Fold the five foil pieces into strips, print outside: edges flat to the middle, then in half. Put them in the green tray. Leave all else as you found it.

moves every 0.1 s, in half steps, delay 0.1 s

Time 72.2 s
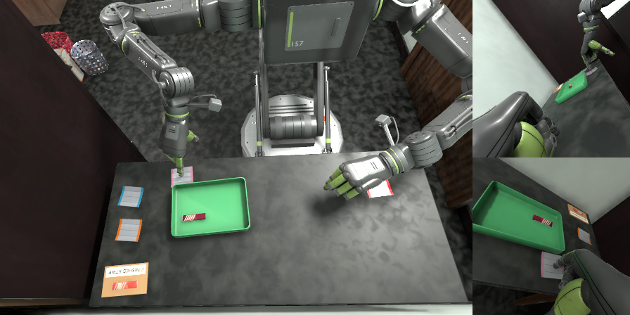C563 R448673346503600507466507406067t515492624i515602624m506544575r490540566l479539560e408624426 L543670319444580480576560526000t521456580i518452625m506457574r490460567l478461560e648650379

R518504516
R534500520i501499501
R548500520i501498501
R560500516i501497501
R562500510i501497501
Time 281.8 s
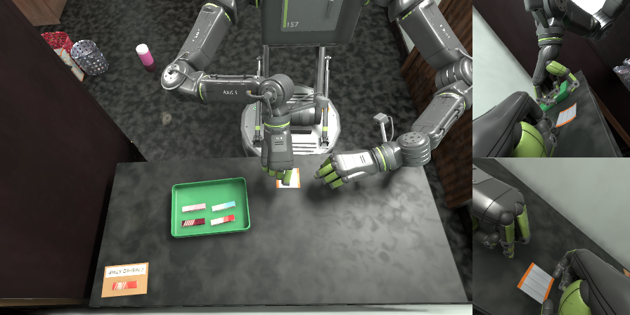C563 R514671332500600500500500400022t516521607i517573608m506543574r490540566l478539560e448643390 L539673328441580490579560514000t521456580i518453624m506457574r490460567l478461560e636655388

hold
R498502502498500500500 L482498500
R496504504496502500500 L462498498500502500500
R494508504492504500500 L446498496500504500500
R494510506490504500500 L438498494500504500500
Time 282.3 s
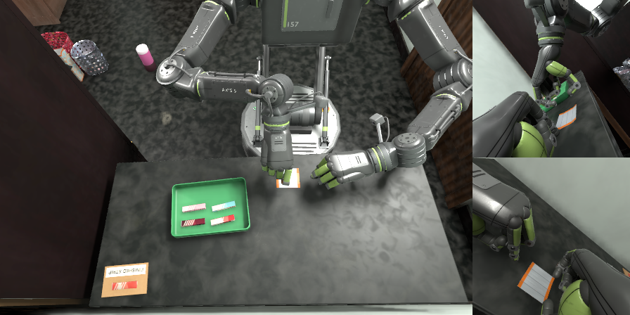C563 R514671332500600499500499400022t516521607i517573608m506543574r490540566l478539560e446640390 L535673328441580490579560514000t521456580i518453624m506457574r490460567l478461560e634655387

R496516506492504500500 L450504496500504500500
R498518504494504500500 L468510498
R500518504 L486512500
R500514502 L496510502e498500498
R500514502 L502508502
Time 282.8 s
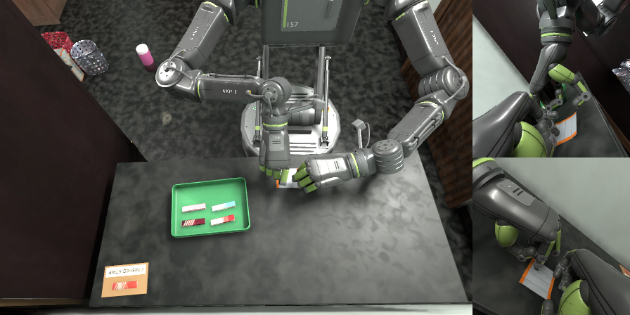C563 R513676332500600492497492400022t516521607i517573608m506543574r490540566l478539560e445644392 L524675327441580492579560512000t521456580i518453624m506457574r490460567l478461560e624657383

R500514502 L504508502
R500512500 L502508502
R500510500 L502508502
R500506502 L502508502i500501500
hold
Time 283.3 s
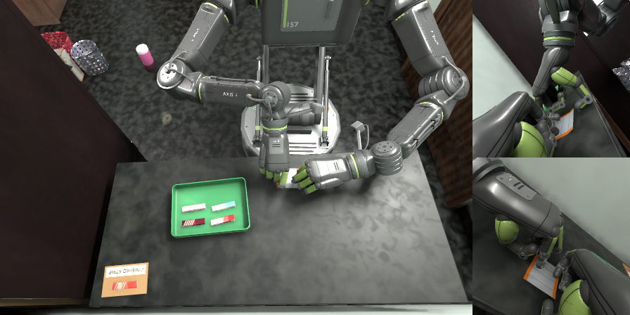C563 R513679332500600492497492400022t516521606i517573608m506543574r490540566l478539560e445646393 L524677327440580492579560512000t521456580i517451625m506457574r490460567l478461560e625657383

Rt501499500
Li500502499
R500502500t500494501i499505500
R500498496498500500500t499493501 L500510502
R500496490t499493502 L502512502i500502499
R500498488t500494501i500501500
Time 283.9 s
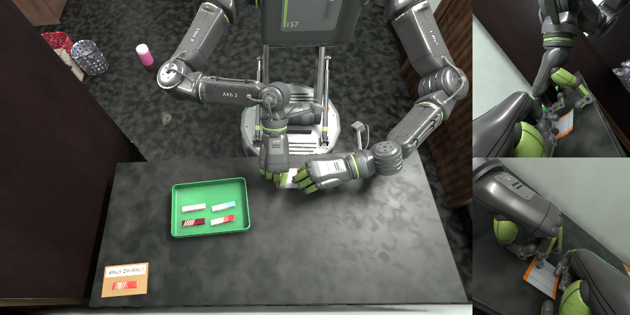C563 R513679332500600492497492400027t516519606i516576608m506543574r490540566l478539560e445646393 L524677327440580492579560512000t521456580i517452625m506457574r490460567l478461560e625657383

R500500488 L502512502
R500502488
R500502488t501500499
R500500492t501501499
R500498496t501502499 Li500501499
